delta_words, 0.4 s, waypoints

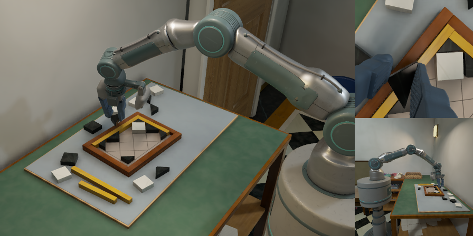R -144 886 1293, 6 96 27, 97 1 -25, 28. Base. Camera 972, 4 56 83, 100 -6 0

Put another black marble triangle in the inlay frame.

R right 65 down 1 near 87 tipnear 1 cw 17 tipright 1 close 6 B500500500
